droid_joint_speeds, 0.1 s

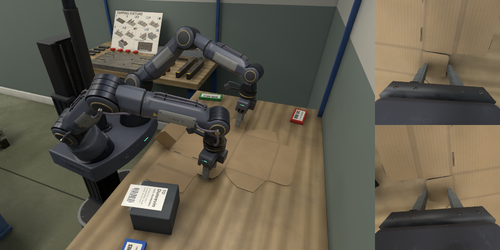R joints -9 52 10 60 -20 79 24, 575 -93 864, -12 9 -99, 4 100 8, 50. L joints -1 46 -4 63 -12 79 6, 572 237 864, -13 -9 -99, -6 100 -8, 50. Torso joints 408. Base. Camera 805 -650 1471, -40 72 -57, 88 47 -3

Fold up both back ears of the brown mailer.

[-0.01, 0.21, 0.09, -0.57, 0.15, 0.66, -0.23, 0.56, 0.03, 0.20, 0.08, -0.52, 0.13, 0.65, -0.15, 0.56, 0.002, 0.000, 0.000, 0.00]
